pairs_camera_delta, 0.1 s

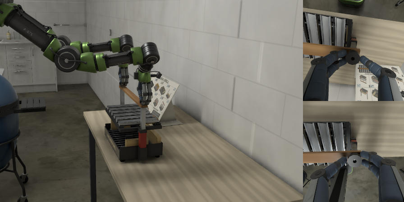R -37 -4 1589, -2 97 26, 39 25 -89, 32, tips 0 -24 145, 12 25 147, -12 25 147. L -163 -105 1948, -2 97 26, -35 -25 90, 30, tips 0 23 144, 12 -25 146, -12 -23 146. Base. Camera 728, 2 -96 -26

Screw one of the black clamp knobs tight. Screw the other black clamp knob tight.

R: position x=-1 y=-1 z=+0 rotation rx=+0.7 ry=-10.4 rz=-2.7 grip=+2 thumb thumb_x=+0 thumb_y=-2 thumb_z=+1 index index_x=+0 index_y=+1 index_z=+0 middle middle_x=+0 middle_y=+0 middle_z=+0 | L: position x=-1 y=-1 z=+0 rotation rx=+0.9 ry=-9.7 rz=-2.4 grip=-1 thumb thumb_x=+0 thumb_y=-1 thumb_z=+0 index index_x=+0 index_y=+1 index_z=+0 middle middle_x=+0 middle_y=+1 middle_z=+0 | base forward=+0 left=+0 turn_left=+0.0
